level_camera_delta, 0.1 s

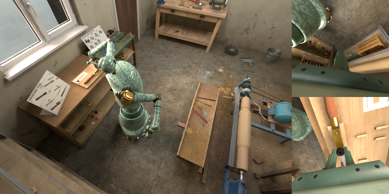R -644 1215 1408, 2 100 1, -90 1 43, 24. L -25 1311 523, -51 86 1, -4 -1 -100, 0. Base. Camera 2059, 0 80 60, 100 0 0

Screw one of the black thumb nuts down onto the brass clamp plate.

R500505500500500500477 B500500500
